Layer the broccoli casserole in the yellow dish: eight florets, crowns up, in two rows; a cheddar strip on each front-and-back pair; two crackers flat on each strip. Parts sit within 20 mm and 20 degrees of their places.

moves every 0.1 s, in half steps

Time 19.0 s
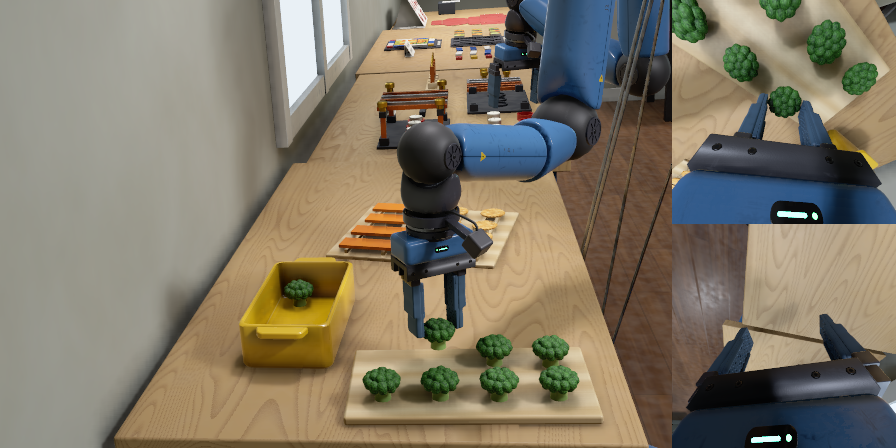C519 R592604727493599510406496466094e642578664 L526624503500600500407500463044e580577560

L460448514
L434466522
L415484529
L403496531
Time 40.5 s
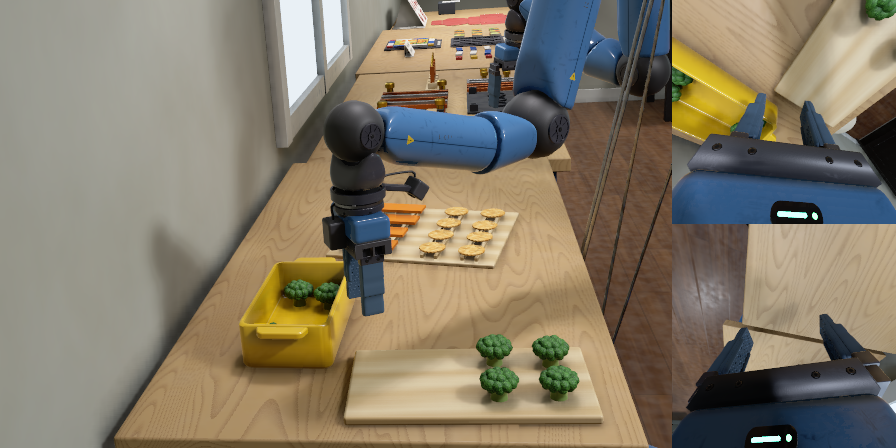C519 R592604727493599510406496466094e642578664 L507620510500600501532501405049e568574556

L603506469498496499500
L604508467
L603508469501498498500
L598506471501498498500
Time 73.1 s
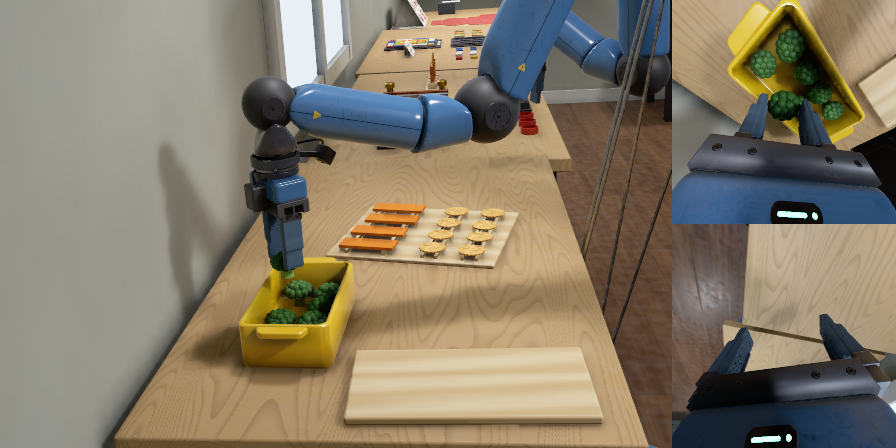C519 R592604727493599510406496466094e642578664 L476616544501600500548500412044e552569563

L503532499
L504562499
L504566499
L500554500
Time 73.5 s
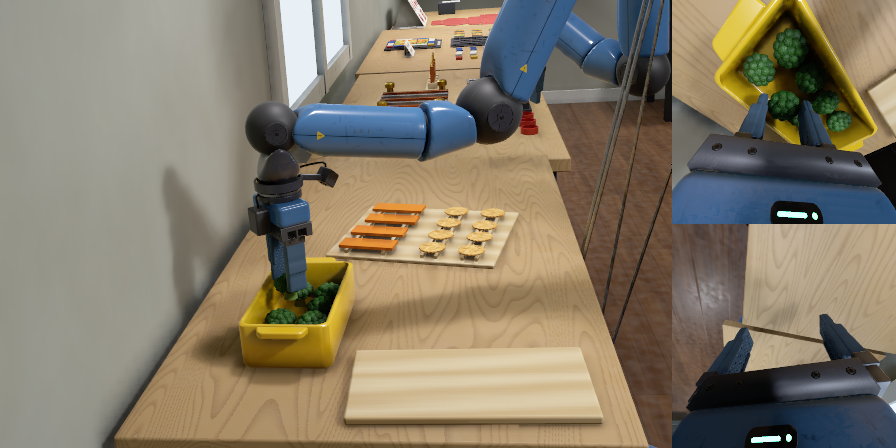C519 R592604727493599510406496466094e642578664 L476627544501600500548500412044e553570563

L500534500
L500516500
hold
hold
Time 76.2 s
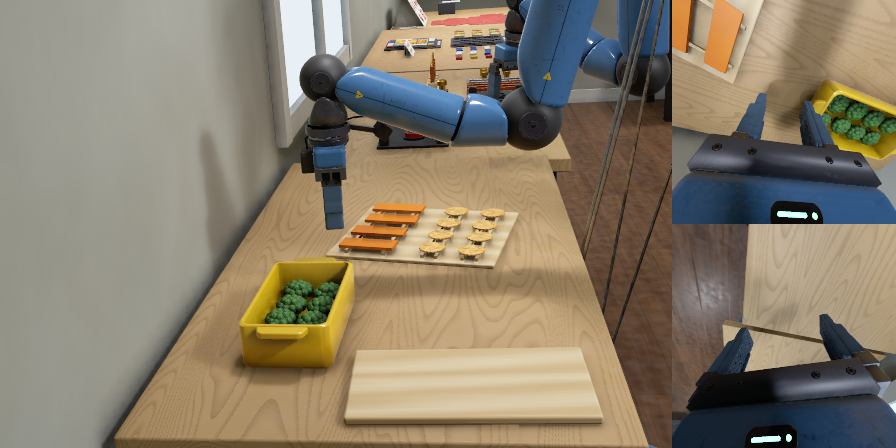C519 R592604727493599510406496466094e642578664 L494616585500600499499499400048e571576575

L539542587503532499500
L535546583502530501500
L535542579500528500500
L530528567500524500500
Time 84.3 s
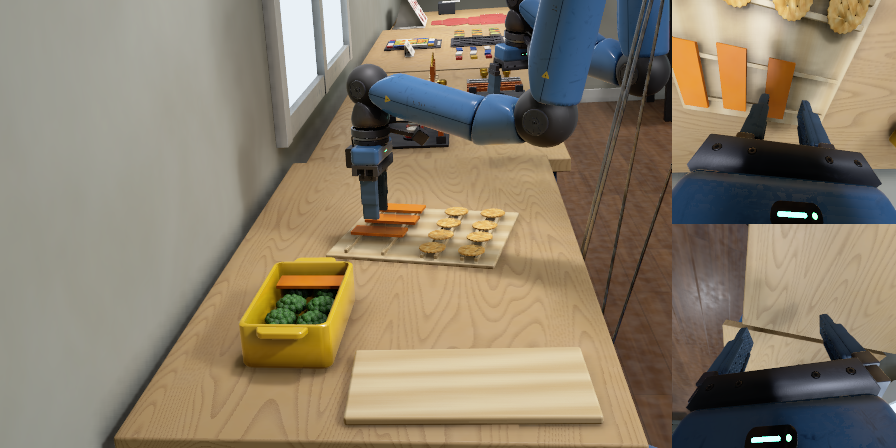C519 R592604727493599510406496466094e642578664 L511627624500600499468499405041e578577582

L504500512
hold
L500500500500500500500
hold
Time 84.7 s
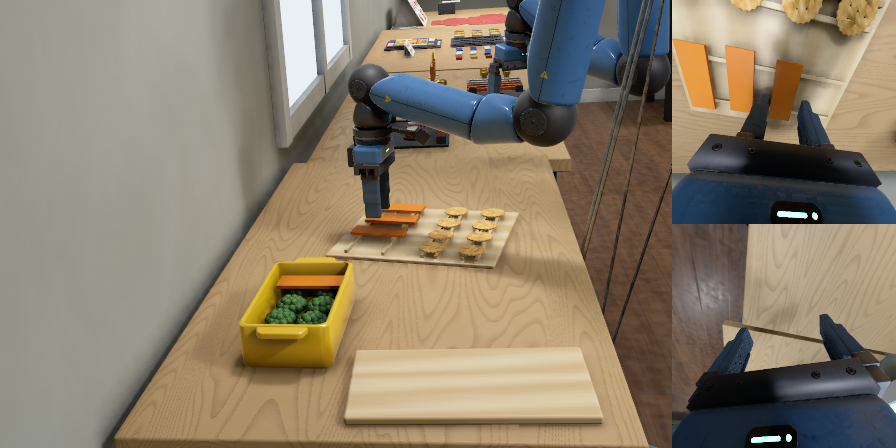C519 R592604727493599510406496466094e642578664 L512628626500600500467500406041e578577582

L500508500500500500504
L500526500
L500536500
L500534500
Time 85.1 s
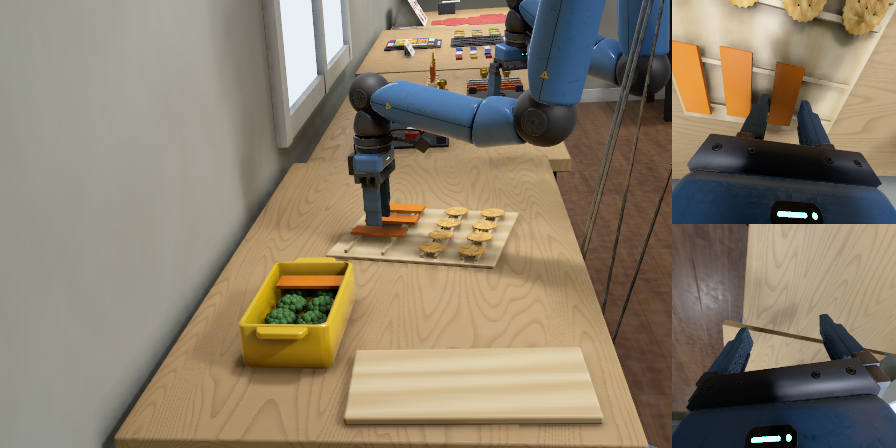C519 R592604727493599510406496466094e642578664 L511632626500600500467500406041e578577582

L500526500
L502518501
L500510500
hold
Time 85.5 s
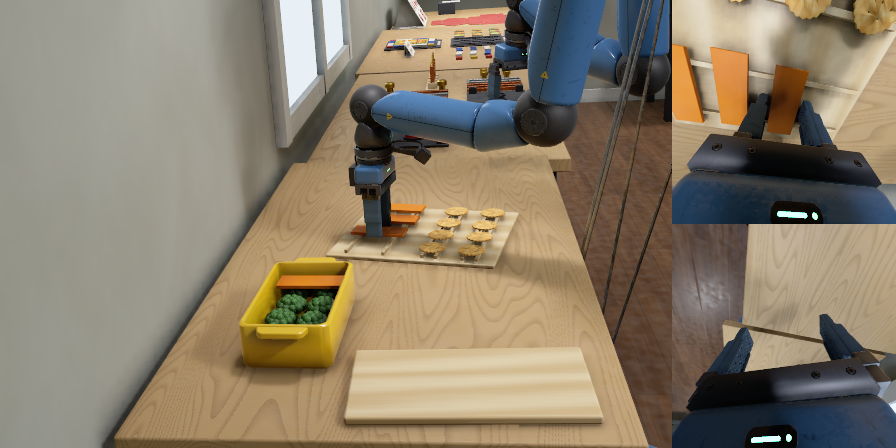C519 R592604727493599510406496466094e642578664 L512637626500600500467500406045e578577582

hold
hold
L500498500500500500497
L502498501500500500496
hold
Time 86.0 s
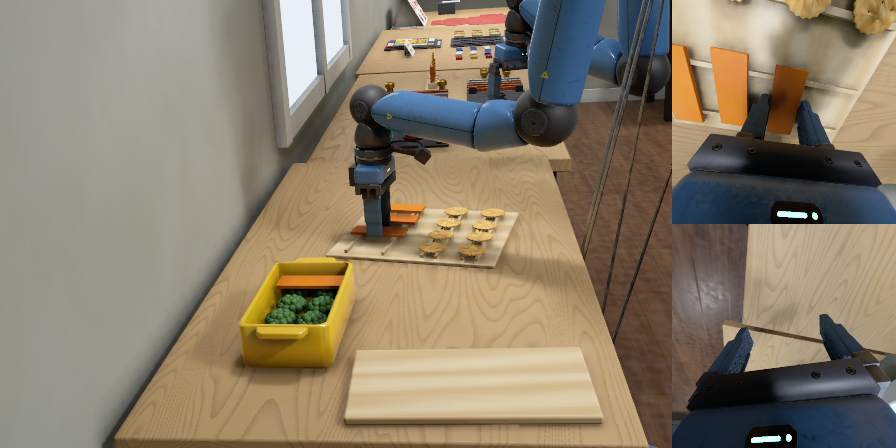C519 R592604727493599510406496466094e642578664 L512637626500600500467500406041e578577582

L500500500500500500497
hold
L500500500500500500497
hold
hold
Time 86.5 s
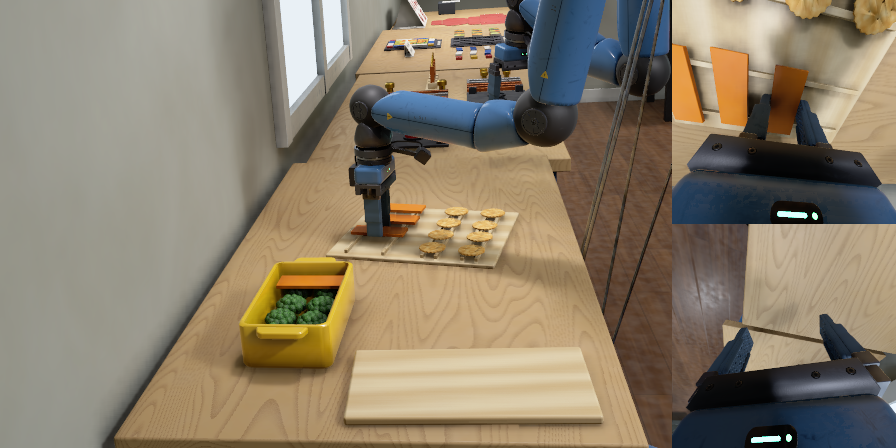C519 R592604727493599510406496466094e642578664 L512637626500600500467500406037e578577582

L501488498
L501470498
L496454486
L489444465
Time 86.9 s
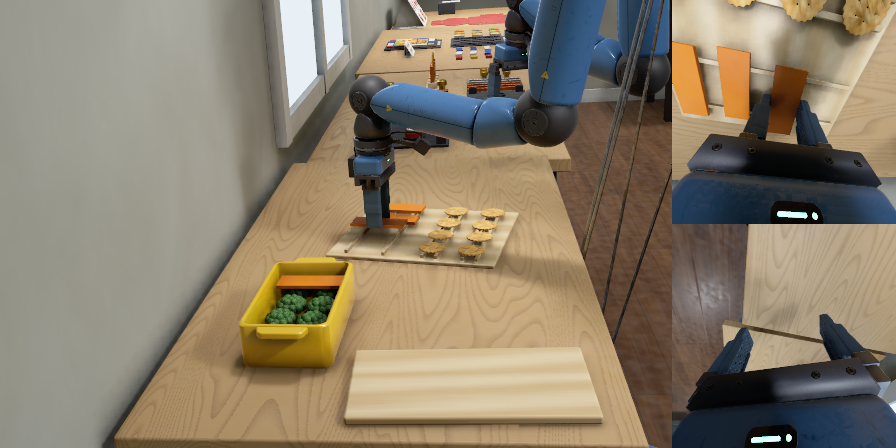C519 R592604727493599510406496466094e642578664 L511631625500600500467500406037e578577582

L480448441500498500500
L474462420500496500500
L470478406500494500500
L470488401
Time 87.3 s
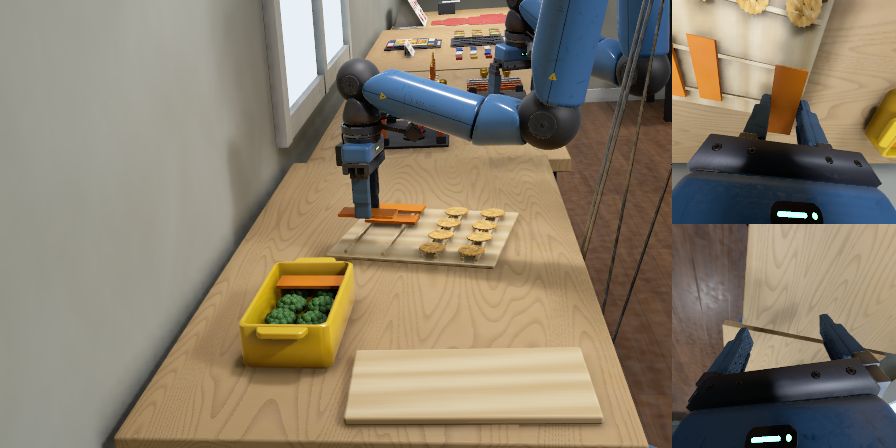C519 R592604727493599510406496466094e642578664 L506622608500600501469501405037e578578578

L468494399498496499500
L468500399498494499500
L468500401497494501500
L468500401497496501500
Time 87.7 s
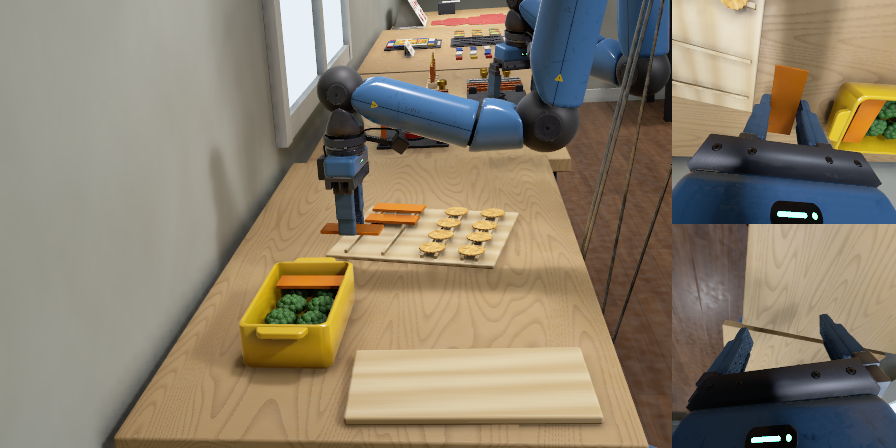C519 R592604727493599510406496466094e642578664 L499621586500600501473501404037e576577575

L468500401498496499500
L468500401500494500500
L466500398
L466500398497496501500
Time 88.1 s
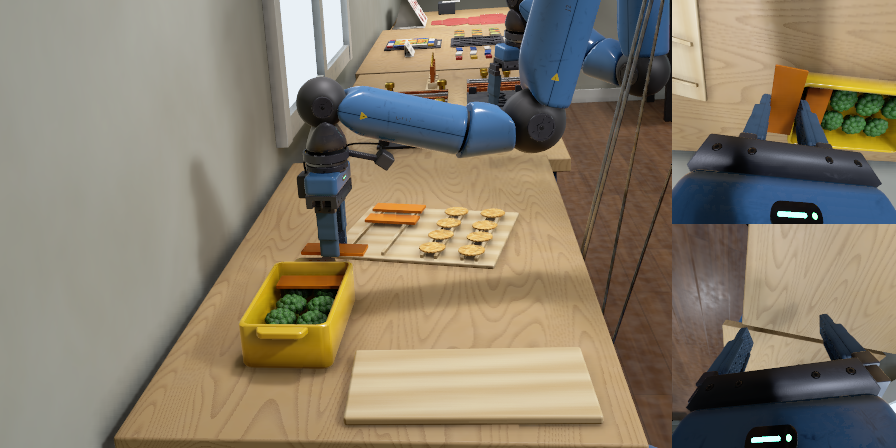C519 R592604727493599510406496466094e642578664 L493622567500600501476501403037e570576571

L468500401497494501500
L468500401498494499500
L468500401498496499500
L468500401499496502500
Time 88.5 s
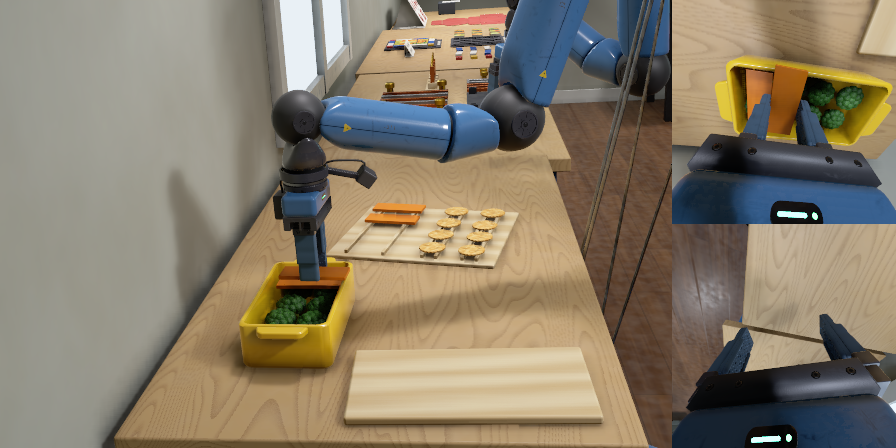C519 R592604727493599510406496466094e642578664 L485622542501600500480500402037e560573564

L469498403499494502500
L471498410
L476498427498496499500
L484498448
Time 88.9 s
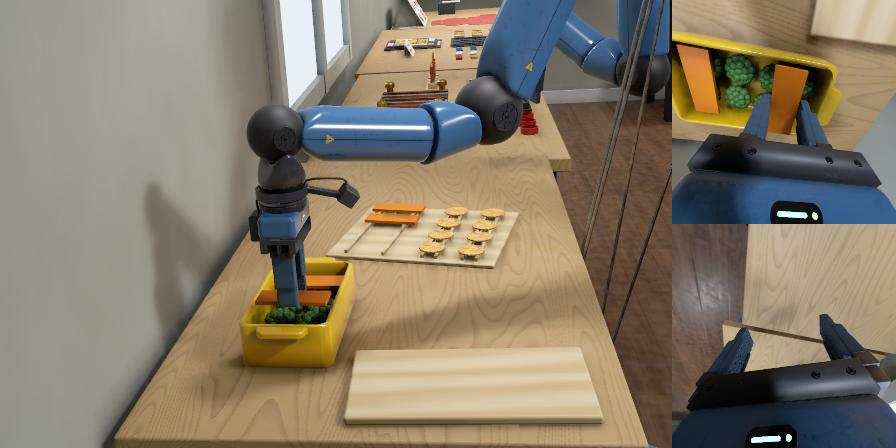C519 R592604727493599510406496466094e642578664 L479622524500600500483501401037e551567555

L490498472
L497498491
L501500498
hold
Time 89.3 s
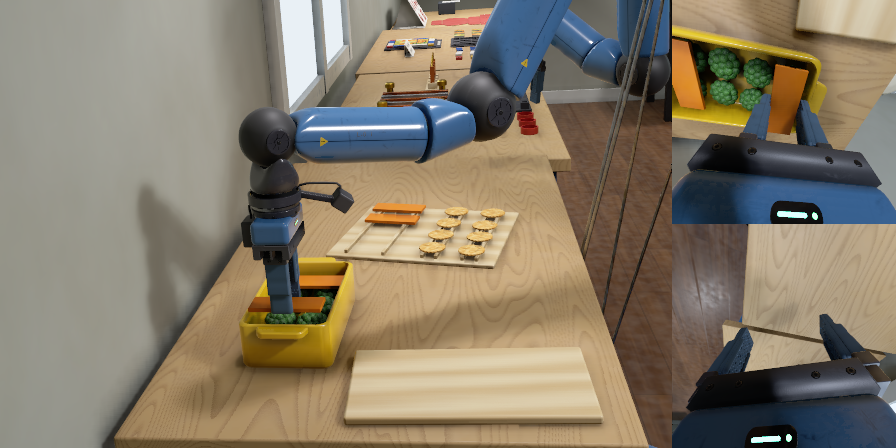C519 R592604727493599510406496466094e642578664 L477622518500600500484500401037e549565553

hold
L502524501
L501544503
L501536503
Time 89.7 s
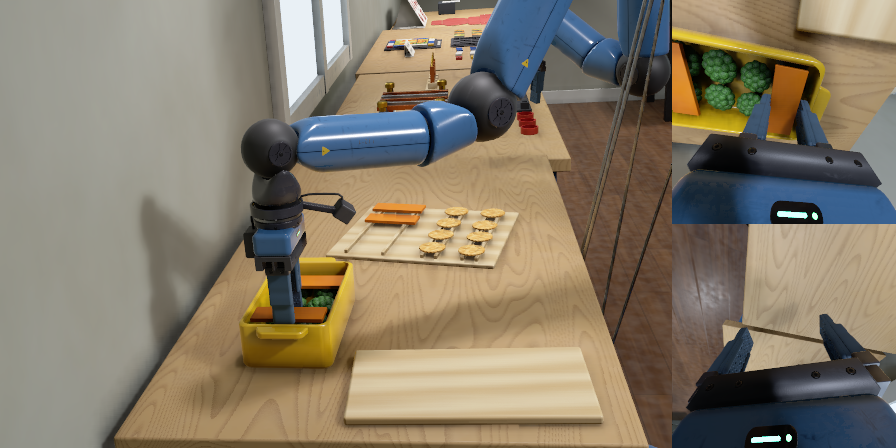C519 R592604727493599510406496466094e642578664 L477627519501600500484500401037e549566553

L500518500
L500506500
hold
hold
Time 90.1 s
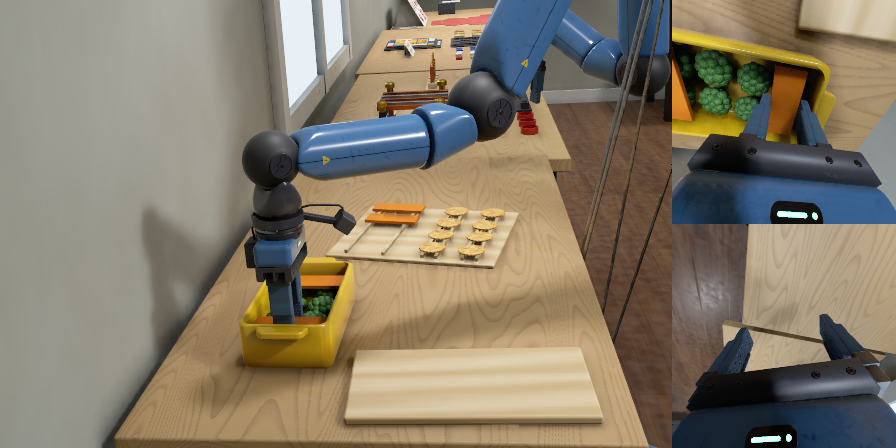C519 R592604727493599510406496466094e642578664 L477629519500600500484500401037e549566553

hold
L500500500500500500504
hold
hold
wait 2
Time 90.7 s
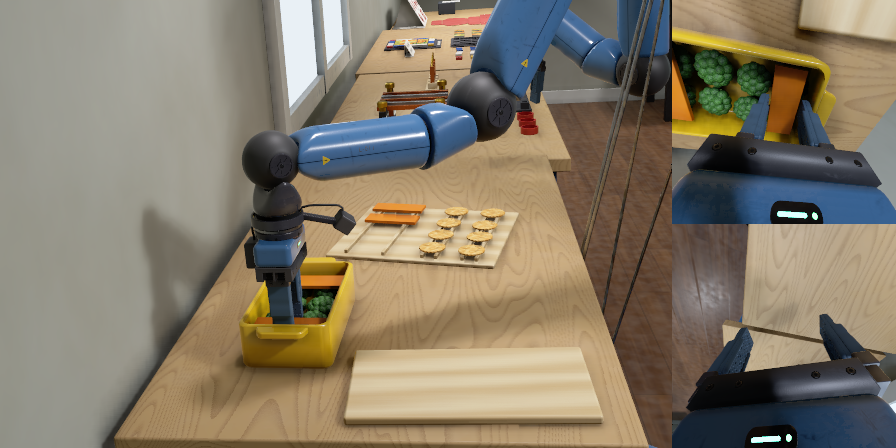C519 R592604727493599510406496466094e642578664 L477629519500600500484500401041e549566553

hold
L500488500
L500470500
L504462506
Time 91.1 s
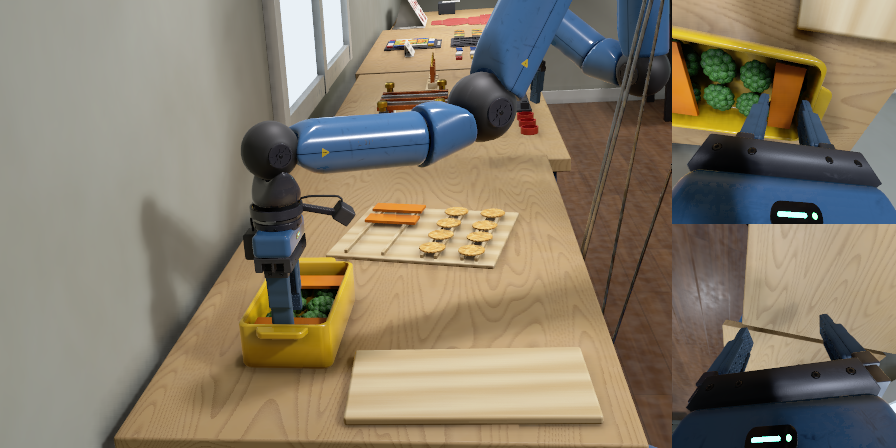C519 R592604727493599510406496466094e642578664 L477625519500600500484500401041e549566553

L507466517
L513474538
L521484564500502500500
L529494585500504500500
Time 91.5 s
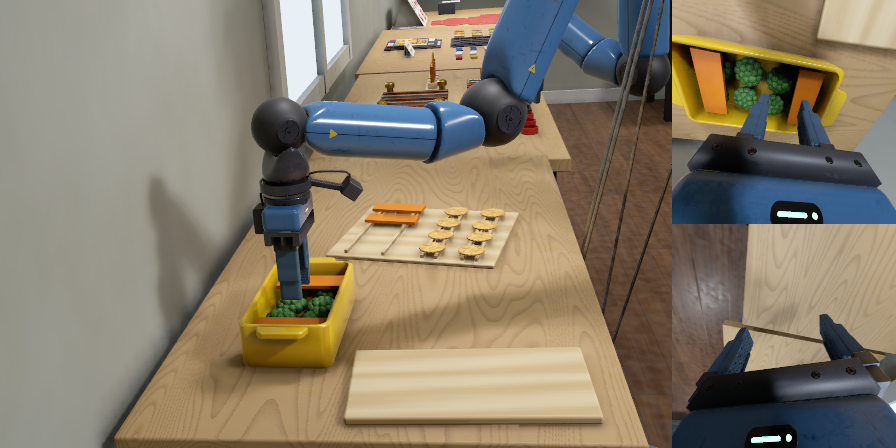C519 R592604727493599510406496466094e642578664 L481620529500600500483500401041e554569557

L532498595500506500500
L533500597
L533500597503504499500
L533500597503504499500
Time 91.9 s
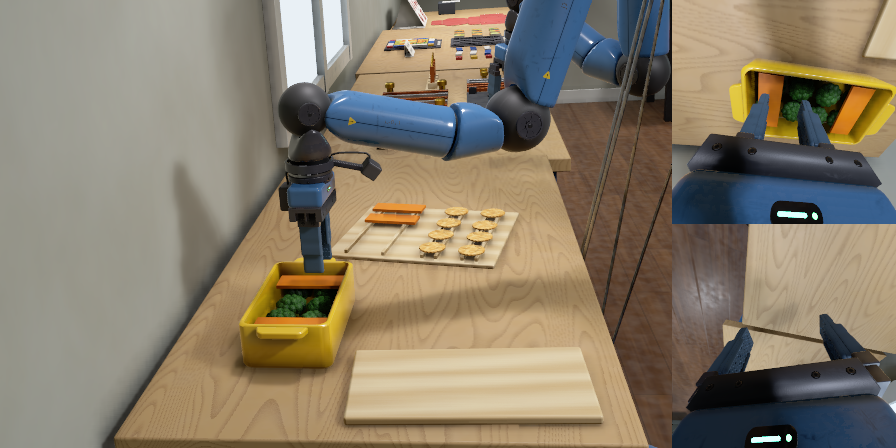C519 R592604727493599510406496466094e642578664 L488620551500600500479500402041e564574566

L531500597500504500500
L531500597500504500500
L533500597503504499500
L533500597503504499500
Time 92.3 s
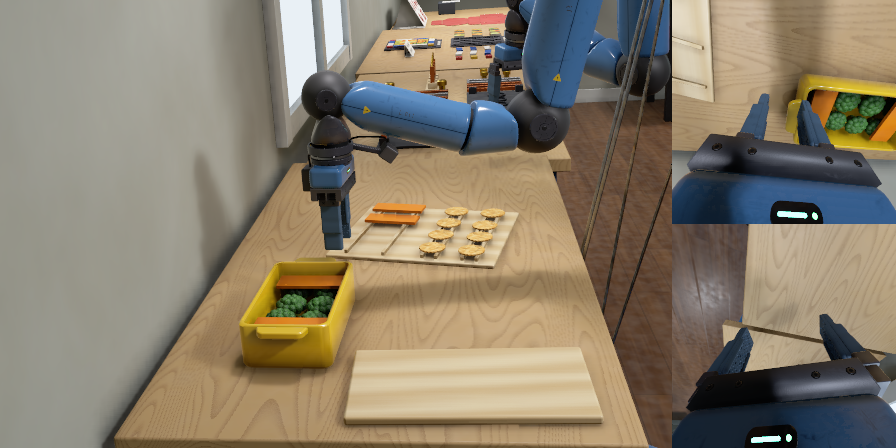C519 R592604727493599510406496466094e642578664 L495620573500600500477500403041e573577572

L533502597502504501500
L533506597500504500500
L531508597500504500500
L531512597502504501500
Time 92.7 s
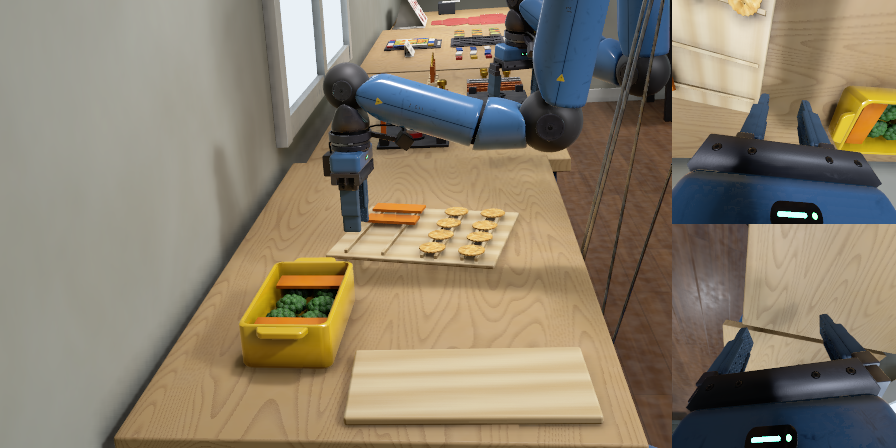C519 R592604727493599510406496466094e642578664 L503621594500600499474499404041e578578576

L531514597503504499500
L531516597503504499500
L530516599502506501500
L532516599
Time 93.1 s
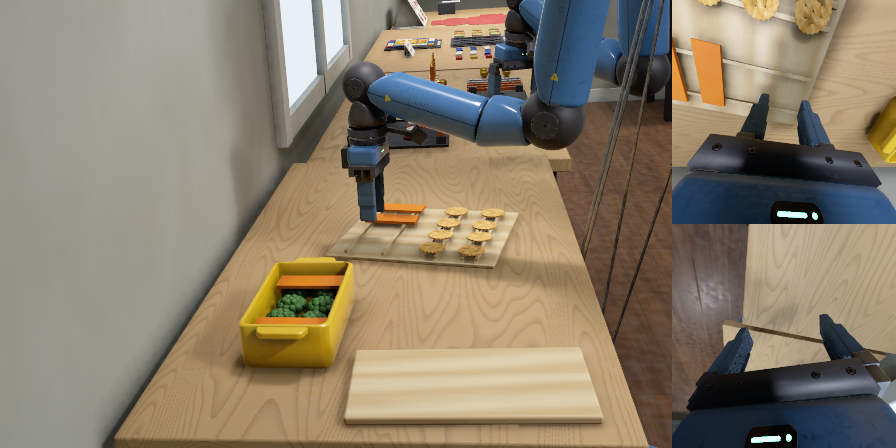C519 R592604727493599510406496466094e642578664 L510625616500600500470499405041e580578579

L531514597501504498500
L530512594501504498500
L527508589502504501500
L522504573
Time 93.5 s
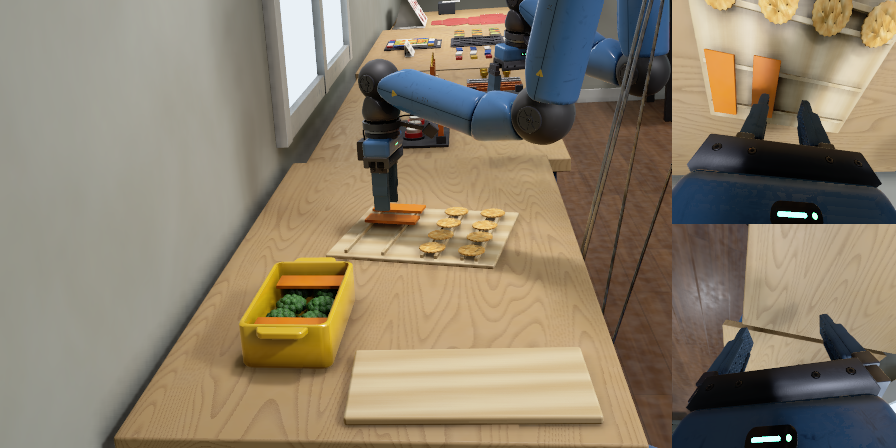C519 R592604727493599510406496466094e642578664 L517627636500600499467499405041e578577584

L516502552
L509500530503502499500
L503500511
hold
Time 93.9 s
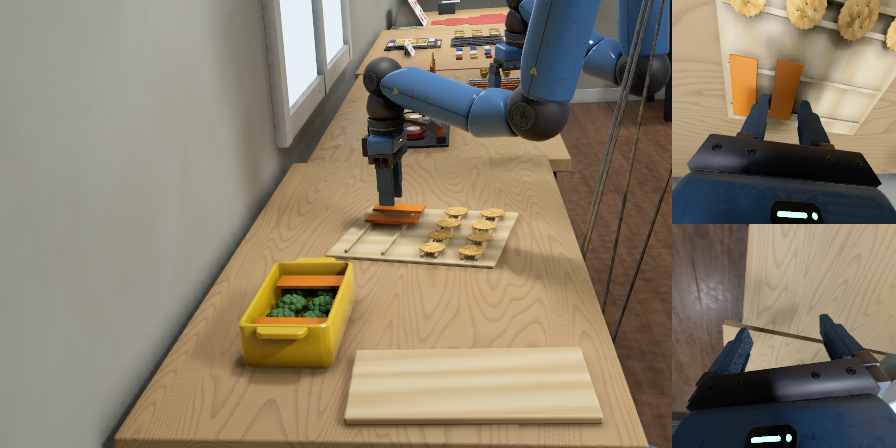C519 R592604727493599510406496466094e642578664 L518628642500600500467500406041e576576587

L500500500500500500500
hold
hold
L500516500500500500505
